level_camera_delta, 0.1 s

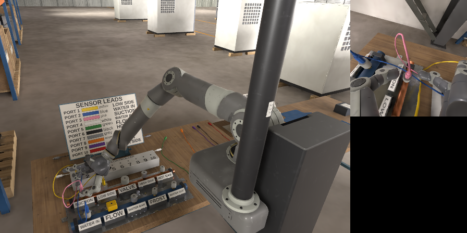R -398 807 847, -60 63 -50, -68 -6 73, 42, tips 0 -34 159, 30 121 160, 0 32 160, -30 120 162. Base. Camera 898, 1 45 89, 100 -3 0

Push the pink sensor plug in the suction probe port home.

R500500499500500500504t500498500i500503497m500502500r500504496 B500500500
